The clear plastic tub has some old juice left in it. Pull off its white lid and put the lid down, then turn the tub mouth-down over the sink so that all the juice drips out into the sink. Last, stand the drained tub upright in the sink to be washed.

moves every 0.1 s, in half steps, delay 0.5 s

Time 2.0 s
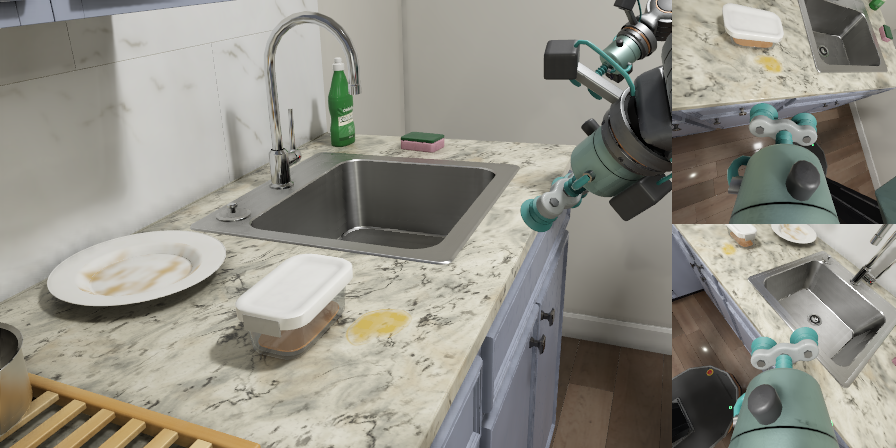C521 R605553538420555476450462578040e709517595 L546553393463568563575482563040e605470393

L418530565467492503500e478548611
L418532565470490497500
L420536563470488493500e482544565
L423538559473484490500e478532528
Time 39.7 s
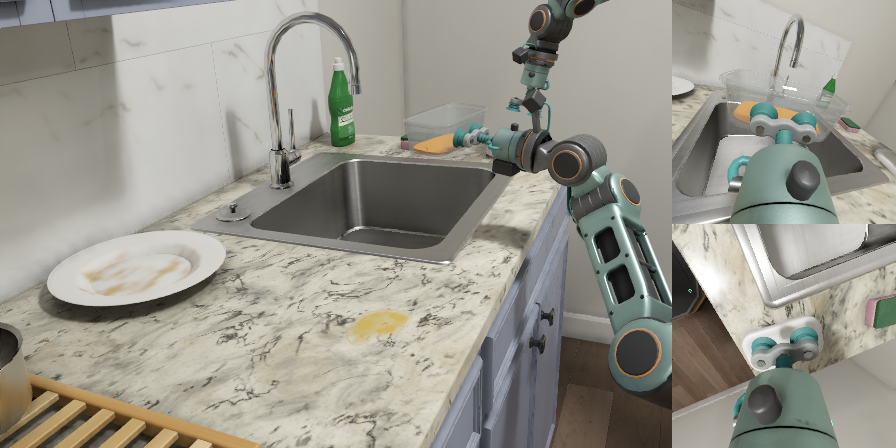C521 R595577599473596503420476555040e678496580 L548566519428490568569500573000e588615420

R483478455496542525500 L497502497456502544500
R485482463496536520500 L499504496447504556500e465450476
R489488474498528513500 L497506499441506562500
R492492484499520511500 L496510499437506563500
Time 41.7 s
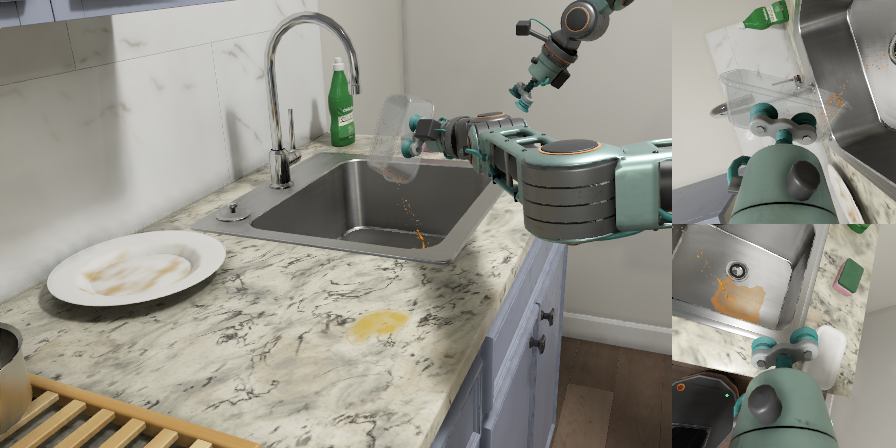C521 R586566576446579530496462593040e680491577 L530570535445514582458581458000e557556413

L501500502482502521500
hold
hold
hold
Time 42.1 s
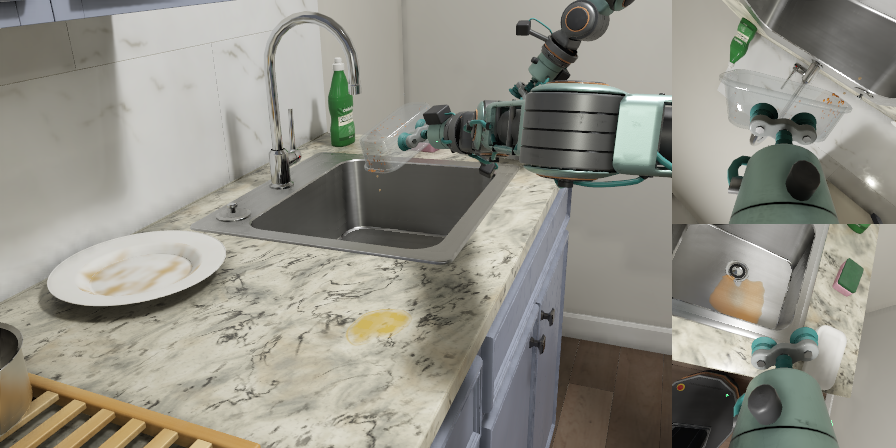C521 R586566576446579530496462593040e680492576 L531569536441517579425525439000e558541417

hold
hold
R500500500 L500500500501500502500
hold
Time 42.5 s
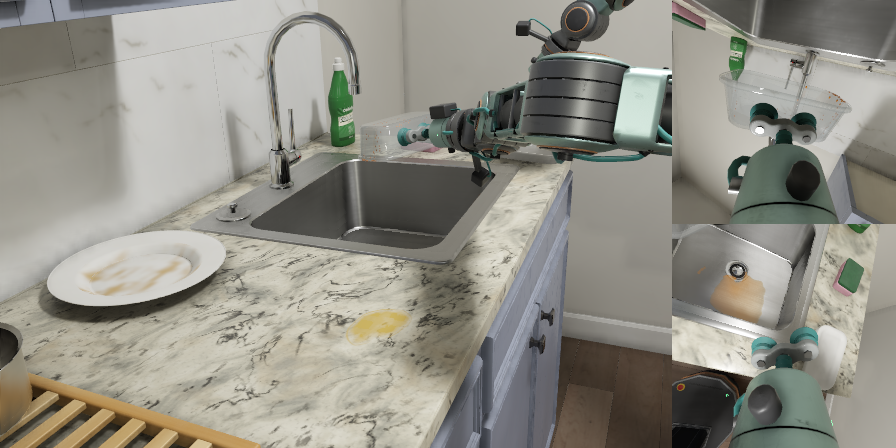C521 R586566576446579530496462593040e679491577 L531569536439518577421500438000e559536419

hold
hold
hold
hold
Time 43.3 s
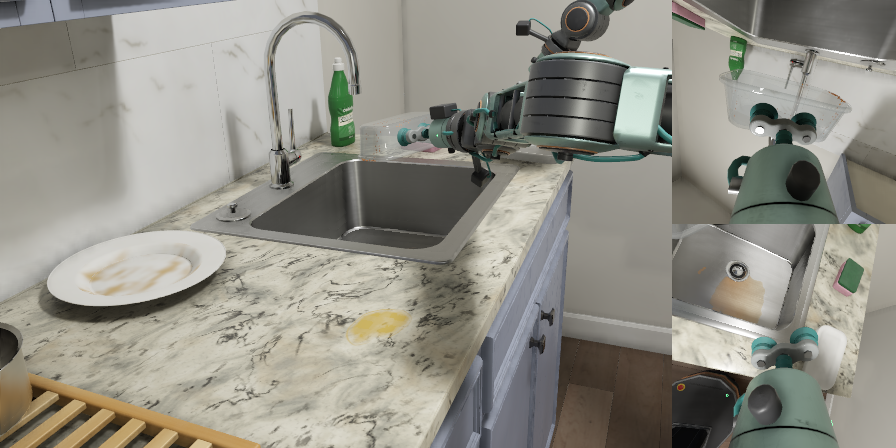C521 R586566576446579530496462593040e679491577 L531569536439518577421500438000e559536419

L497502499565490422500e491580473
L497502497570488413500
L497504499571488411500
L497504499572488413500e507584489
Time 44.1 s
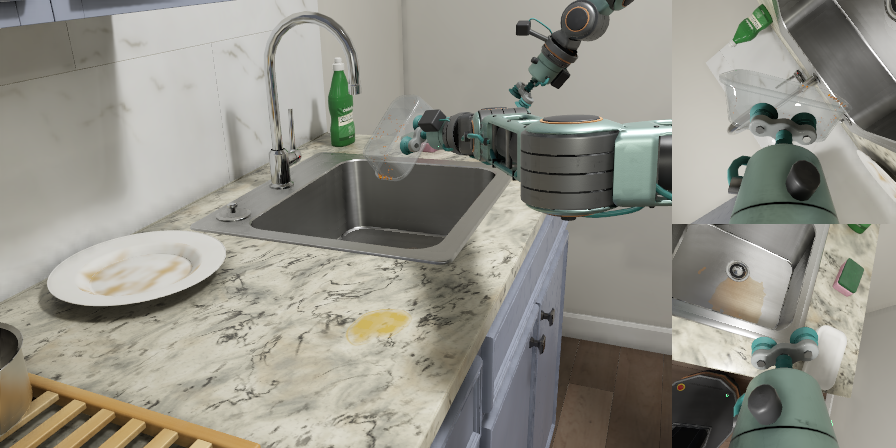C521 R586566576446579530496462593040e679491577 L530569536444516581451573452000e557553414

L575480465578478425500e537592503
L587484458577478432500e544590517
L596492458575480439500e566602546
L599508456570480449500e586608568
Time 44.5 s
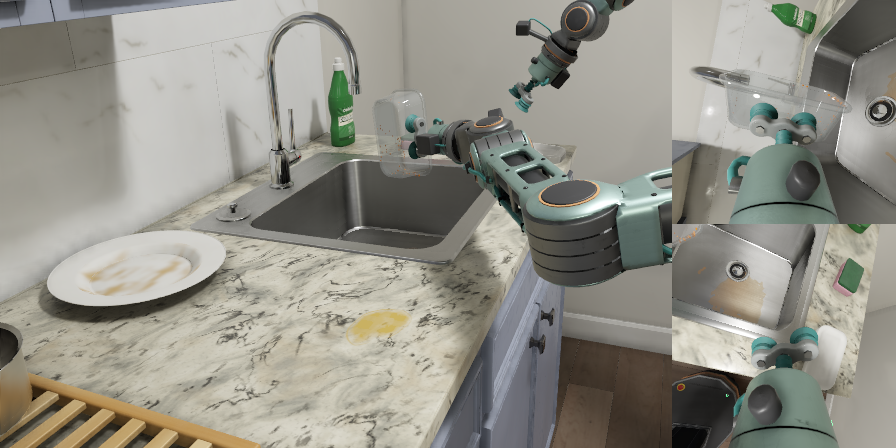C521 R586566576446579530496462593040e680491577 L531570534445509583516599500000e560571411

R500502500 L594528454558480460500e601602576
R494504481496504495500 L580558461541480472500e621608554
R484508457492506488500 L562580471528482482500e640610523
R473514431488510483500 L544592479516486492500e632594490
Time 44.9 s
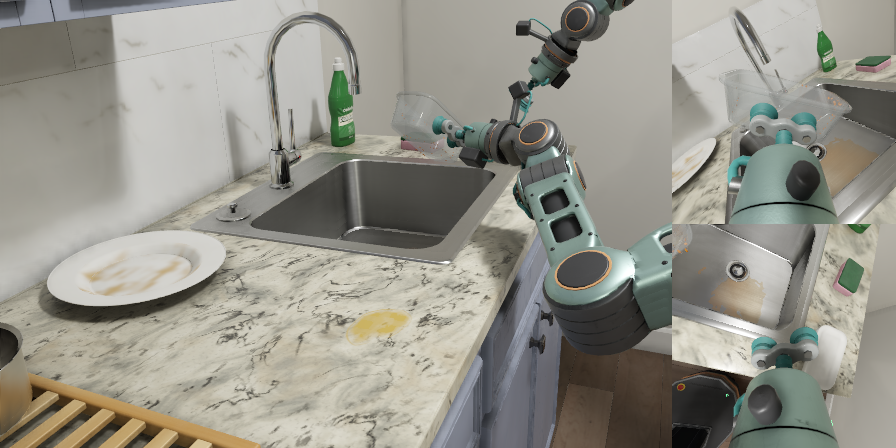C521 R586566576446579530496462593040e680491577 L546567526436499577562558553000e567591411

R465518413484512478500 L530594488506490500500e590560472
R461520403482514477500 L519582494501494502500e548532473
R460522399481516475500 L511564496e527518479
R460522399479516473500 L508544499498498501500e515510487
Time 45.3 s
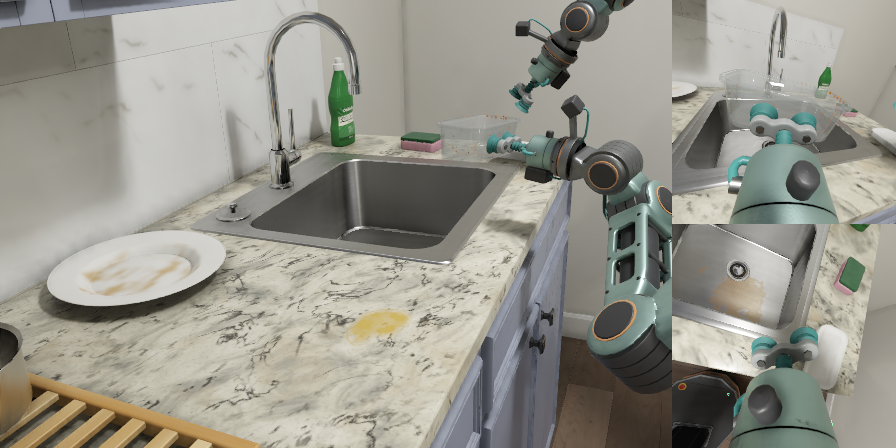C521 R586566575447580529497464593040e678491575 L565573516425491565565508576000e588614422

R460522398479514473500 L506526500
R460522398479514475500 L504512499
R460524399480514477500
R466542410482514478500
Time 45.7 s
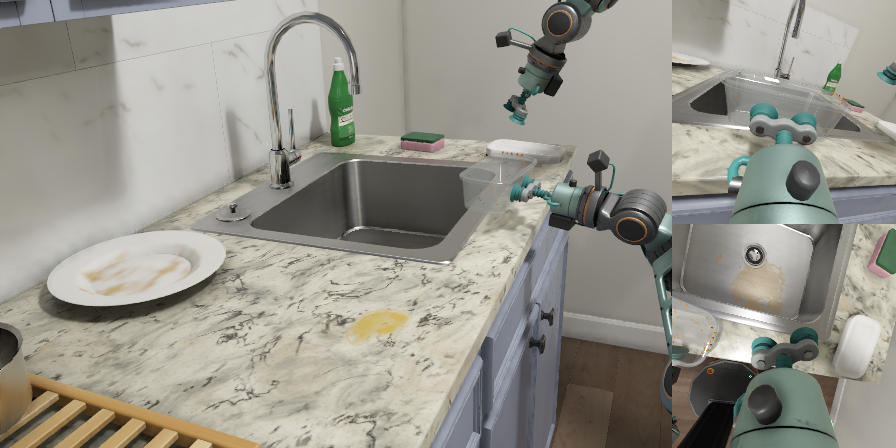C521 R579570557462590524500475597040e661488564 L572592513419489558558500581000e609629419

R472564429485510482500
R484582459491506491500
R496590487497502497500
R500580500
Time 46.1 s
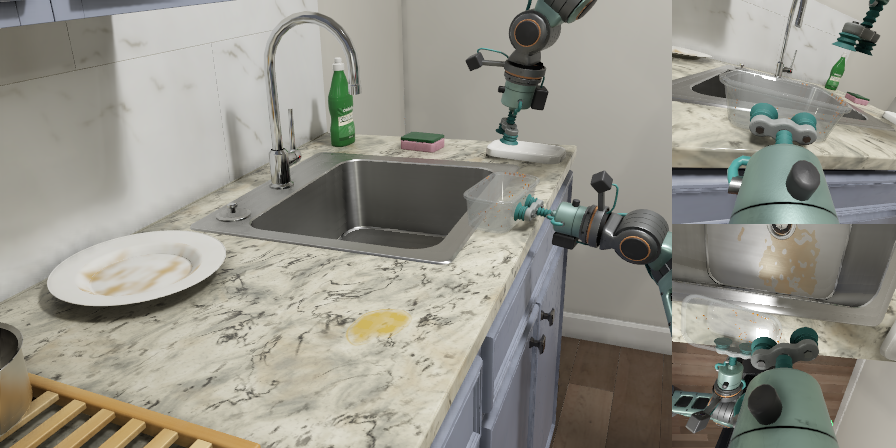C521 R570575534483598512508489599040e643492550 L573599512419489557557500582000e611630416

R501562502 L501500502
R501536502
hold
hold
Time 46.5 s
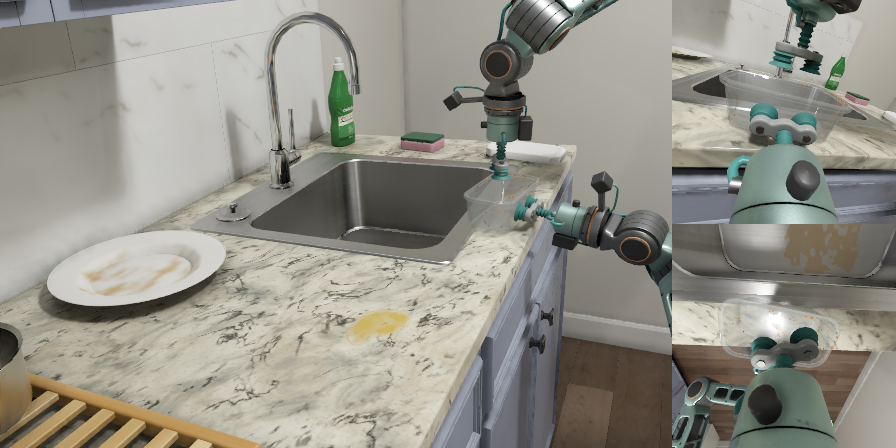C521 R564588518497600502515498599040e629504540 L573599512419489557557500582000e611630416

R500498500
R500500500500500500460 L500500500502500499530
R499506498498500501500
R499512498
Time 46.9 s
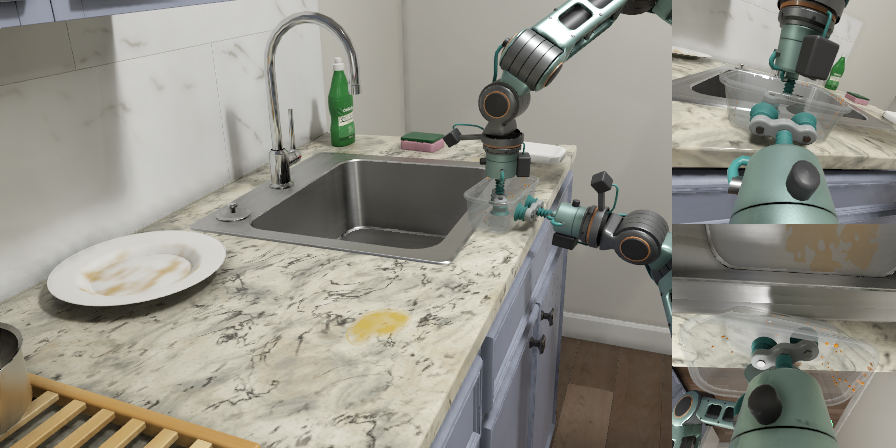C521 R564602518498600502515498599040e625511542 L573599512419489557557501582000e611630416

R500514500
R500512500
R500508500
hold
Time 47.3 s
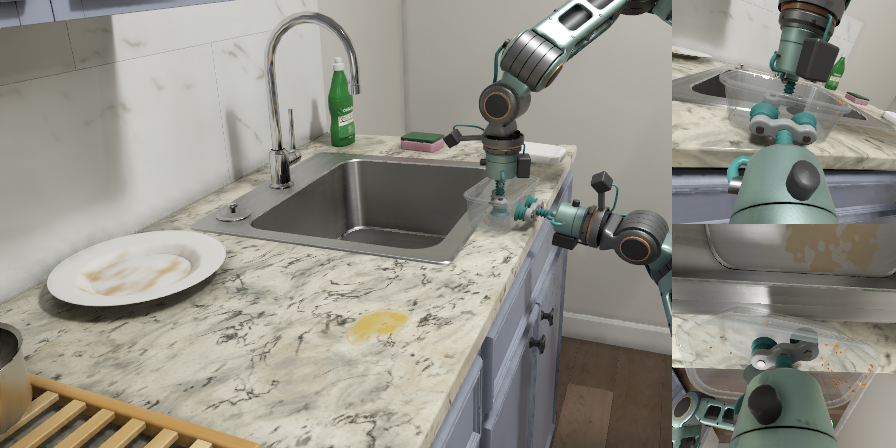C521 R564602519497600502515498599040e625511542 L573599512419488557557500582000e611630416

hold
R500498500
hold
hold
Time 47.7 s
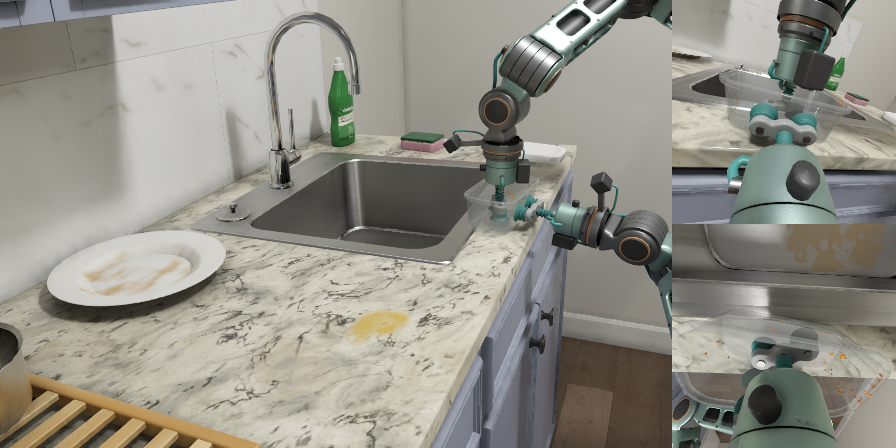C521 R564604518497600501515499599000e624513542 L573599512419488557557500582040e611630416

R500488500 L506498492
R500476500 L509496482
R496460508500498500500 L506490468497502499500
R490450520500496500500 L496484457497504497500
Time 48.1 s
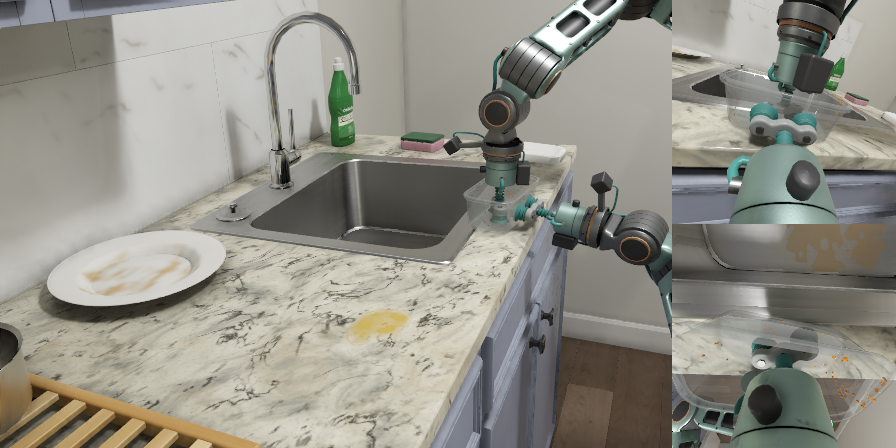C521 R564605518497600501516499599000e624513542 L573599512419488557557500582040e611630416

R474458549499492498500 L479476448496506493500
R460476577499490498500 L463472445495508491500
R452488590499488498500 L456470443494508489500e453478435
R452494590499488498500 L458470442494508489500
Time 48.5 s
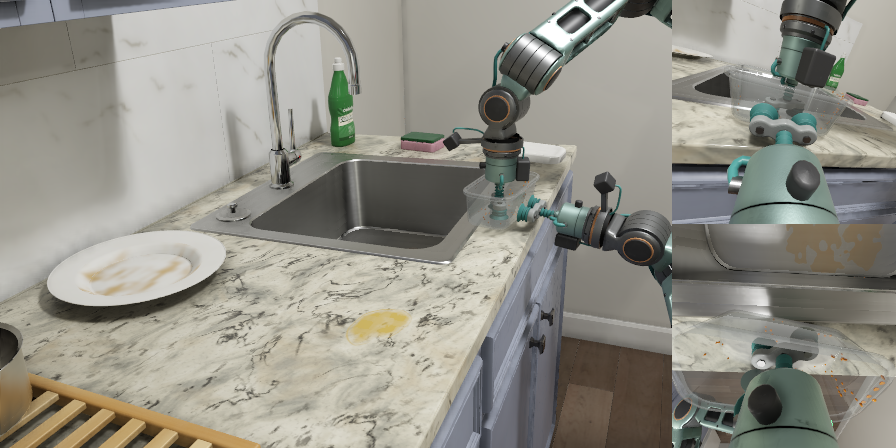C521 R564602518497600501516499599000e625512542 L574598511419489557557500582040e611631415

R454496589499488498500 L463472447496506493500
R455502587500488500500 L468476456497506492500
R464526582500490500500 L477482468498504494500
R474552574500492500500 L484488478497502497500
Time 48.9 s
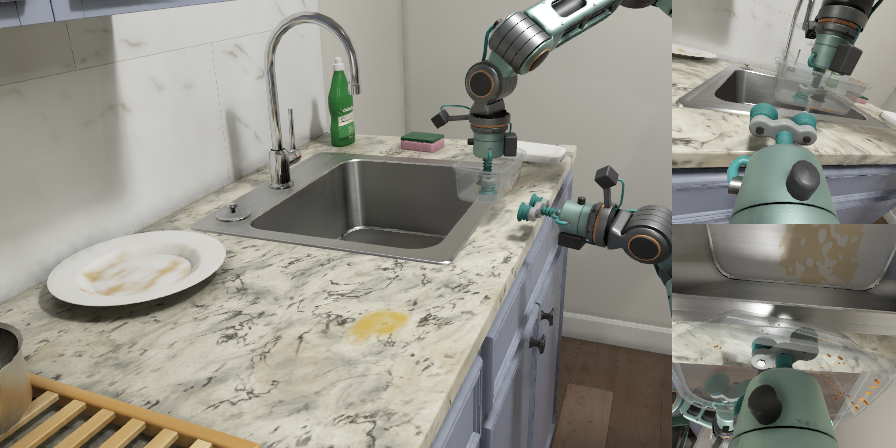C521 R559594528498600501511500599000e626509542 L571594500421494561561500579040e604629404

R491576556 L491494491497502499500
R504592537 L497498497
R511598526502498499500
R512600523
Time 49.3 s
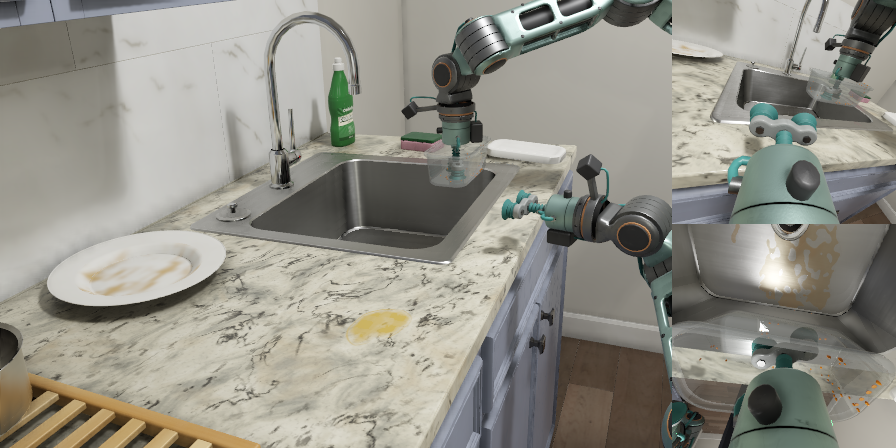C521 R549593548499600500503500600000e621518538 L562588488424502565565498576040e594621390

R510600524
R512598523
R511588522
R508576518
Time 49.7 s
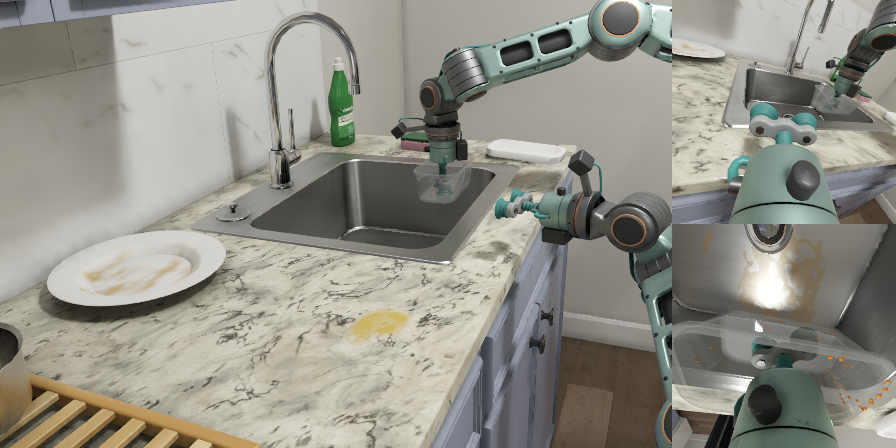C521 R546608560500600499500501600000e617532540 L560586485425504566566498575040e590617385

R506558513501498502500
R505544509
R502530506
R501524502
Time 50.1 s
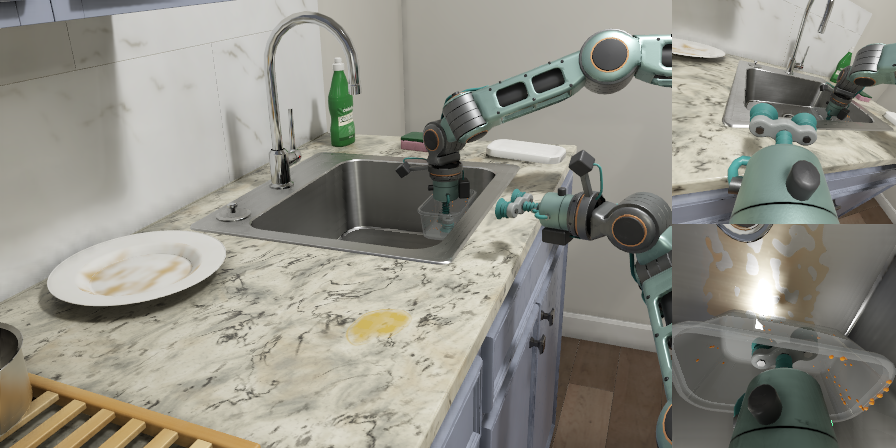C521 R549630566500600500500500600000e616547543 L560586485425504566566498575040e590617385

R500518500
R500514500
R500506500
hold
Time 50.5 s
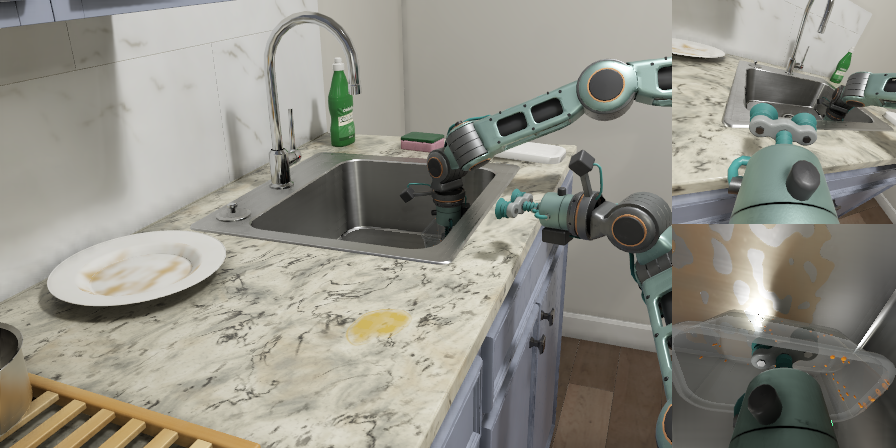C521 R550643569500600500499500600000e617559543 L560586485425504566566498575040e590617385

hold
hold
R501502502
R503506501497500499500
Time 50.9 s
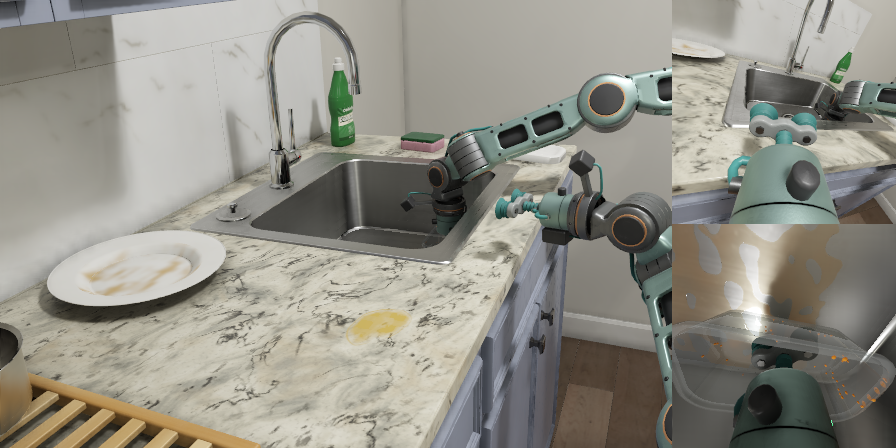C521 R550648569499600500499500600000e617564542 L560586485425504566566498575040e590617385

R504508501
R503498501500498500500
hold
hold
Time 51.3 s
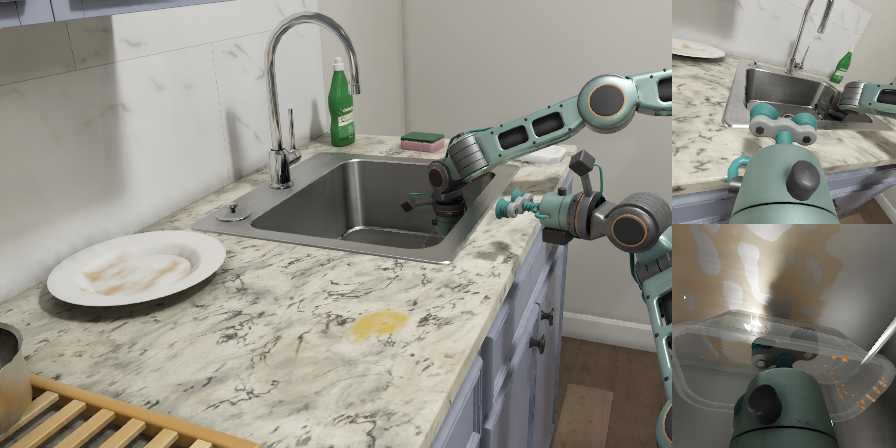C521 R550648569499600500499500600000e617564542 L560586485425504566566498575040e590617385

hold
hold
hold
R502500499500500500530
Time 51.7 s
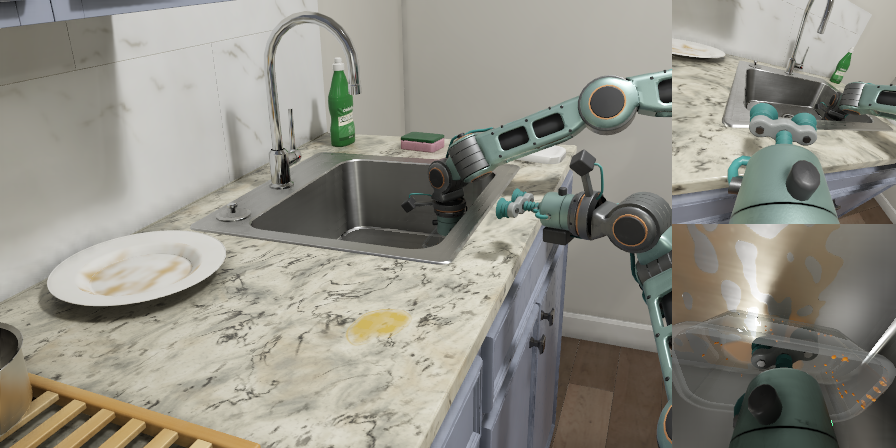C521 R551648569500600500499500600000e618564542 L560586485425504566566498575040e590617385

hold
hold
hold
R500500500
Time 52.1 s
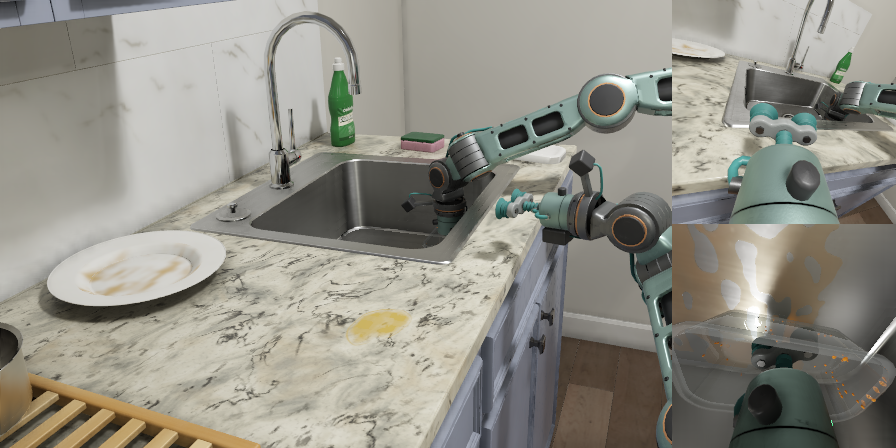C521 R551648569500600500499500600000e618564542 L560586485425504566566498575040e590617385

hold
hold
hold
R500498500
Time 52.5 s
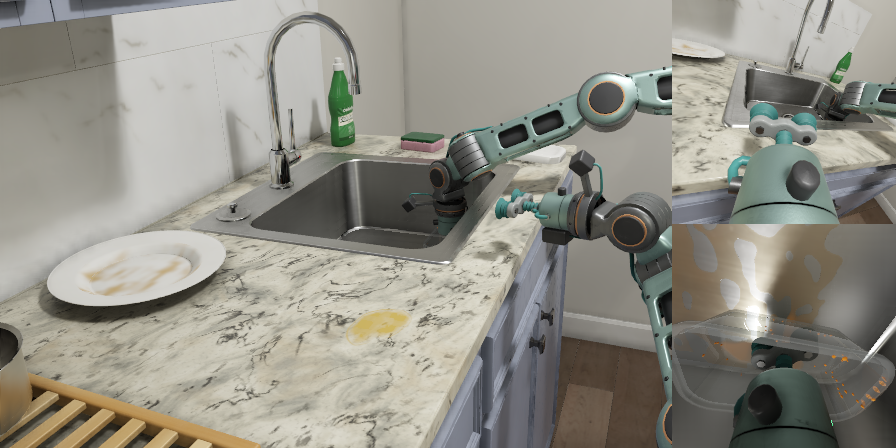C521 R551648569499600500500500600040e618563543 L560586485425504566566498575040e590617385

R500494500
R500486500
R500476500
R500458500
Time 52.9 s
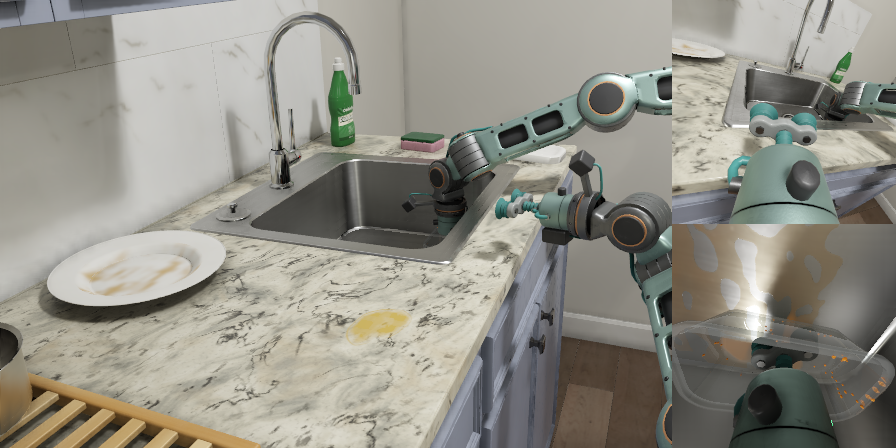C521 R551648569500600500499500600040e618564543 L560586485425504566566498575040e590617385

R500440500
R500420500
R502404499499502498500
R502394499
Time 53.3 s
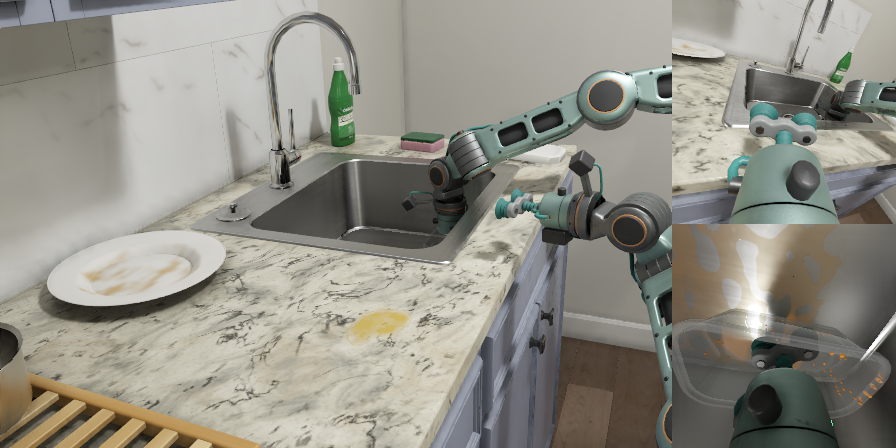C521 R551647569500600500499500600040e618562543 L560586485425504566566498575040e590617385

R500392500
R503392501500500500500
R507392502501500504500
R520400504506500511500
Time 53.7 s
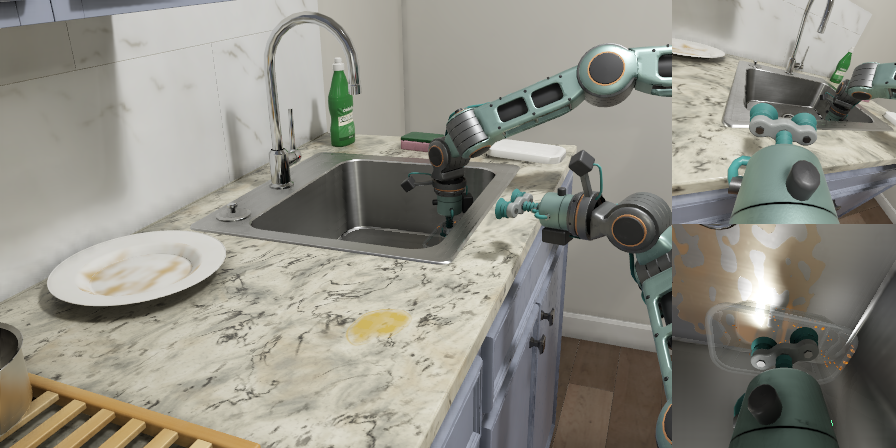C521 R551634569499600500499500600040e618550546 L560586485425504566566498575040e590617385

R538410506511500520500
R549424507513500527500
R553438508515500531500e599416568
R554452505515500531500
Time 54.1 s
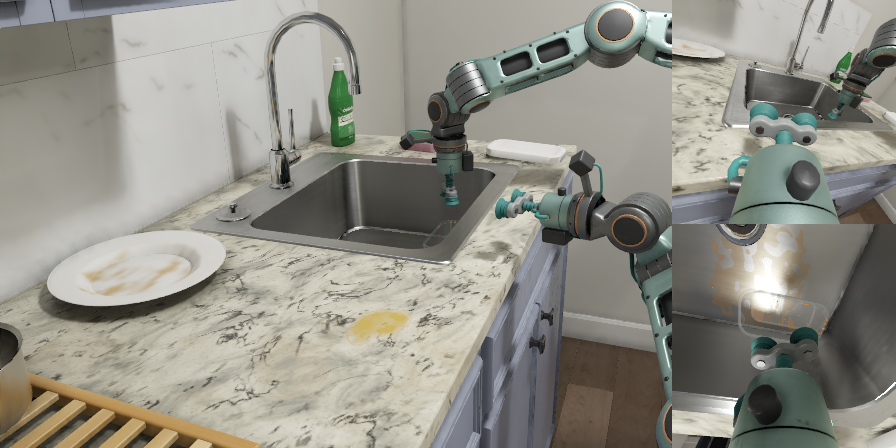C521 R551611569499600500500500600040e620532547 L560586485425504566566498575040e590617385

R556458504515498531500
R554460503515498531500
R550464504514500529500
R544468504512500523500
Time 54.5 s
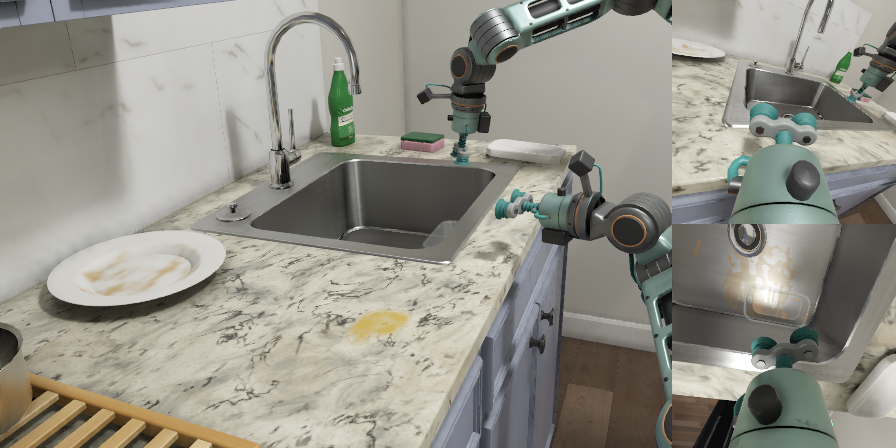C521 R558591570485599508501492600040e635511559 L560586485425504566566498575040e590617385

R535474503510500518500
R522484501506500513500
R509494501
hold
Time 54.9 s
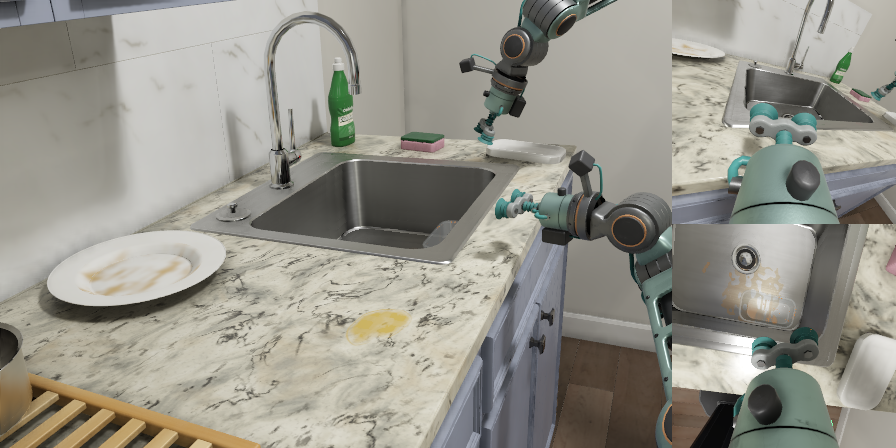C521 R569581572461590519503481598040e656499570 L560586485425504566566498575040e590617385

hold
hold
hold
hold
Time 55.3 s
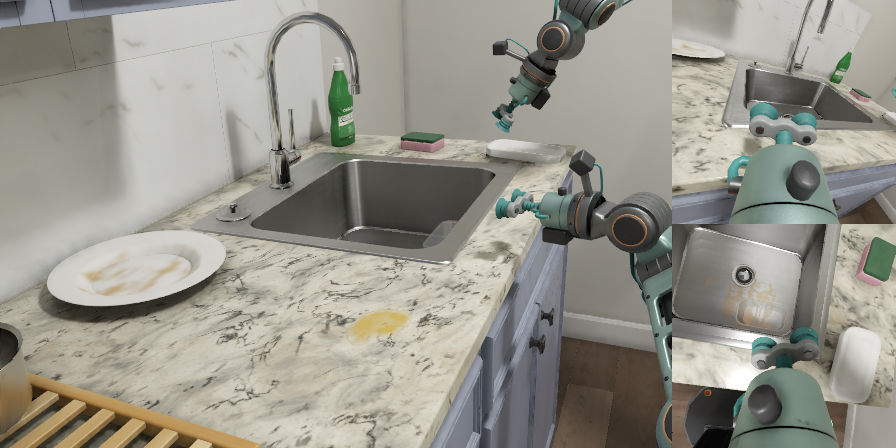C521 R577575572448582526507474596040e668495575 L560586485425504566566498575040e590617385

hold
hold
hold
hold
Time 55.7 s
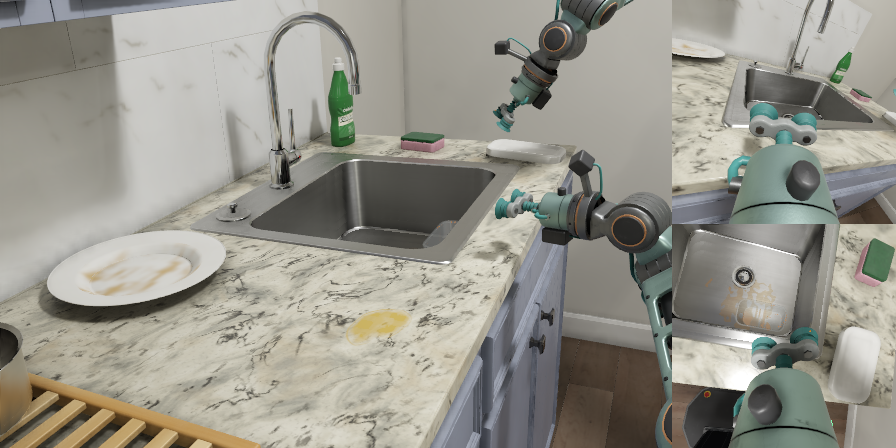C521 R577575572448582526507474596040e668495575 L560586485425504566566498575040e590617385

hold
hold
hold
hold
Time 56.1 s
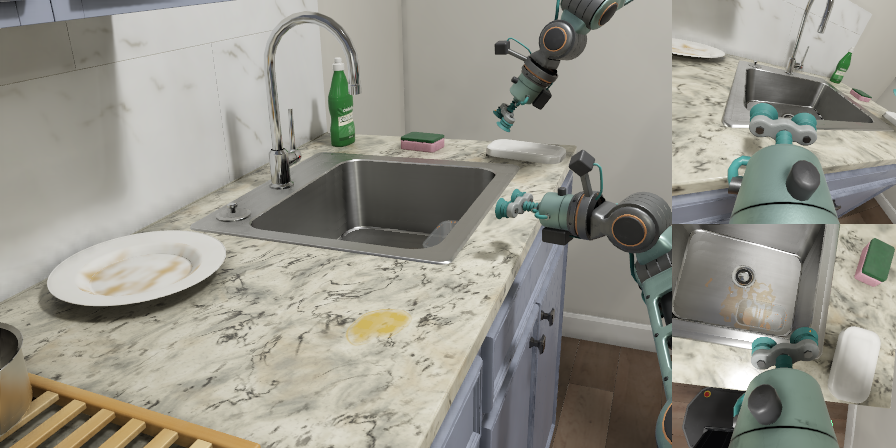C521 R577575572448582525507474596040e668495575 L560586485425504566566498575040e590617385

hold
hold
hold
hold
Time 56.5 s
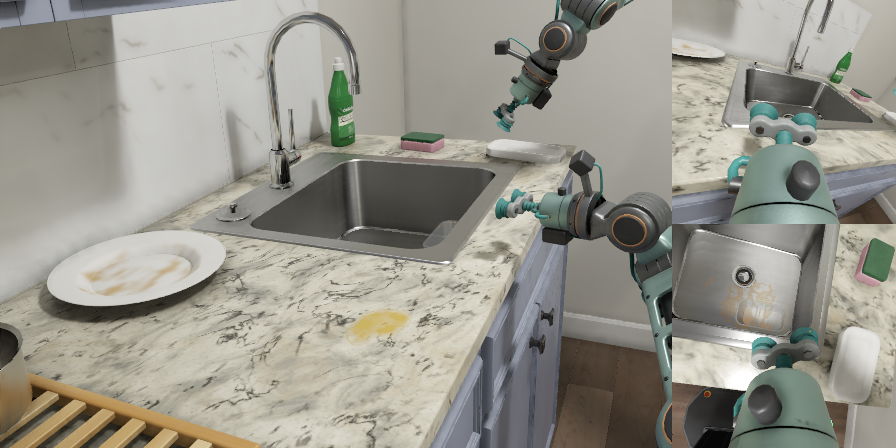C521 R577575572448582525507474596040e668495575 L560586485425504566566498575040e590617385

hold
hold
hold
hold
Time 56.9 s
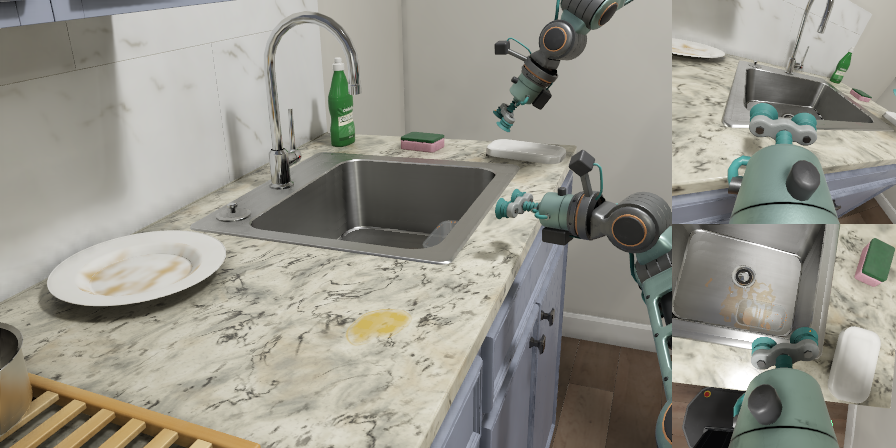C521 R577575572448582525507474596040e668495575 L560586485425504566566498575040e590617385

done
